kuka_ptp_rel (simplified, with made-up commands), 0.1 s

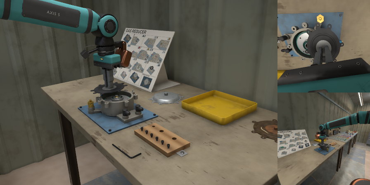R joints 4 7 99 0 74 -8, 706 -40 99, 0 1 -100, -6 100 1, 10. Base. Camera 194 -791 383, 62 70 -34, 74 -68 -5

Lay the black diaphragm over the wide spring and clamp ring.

PTP_REL {A1 0.74, A2 -0.11, A3 0.14, A4 -0.10, A5 -0.25, A6 0.99}
GRIP(9.5)
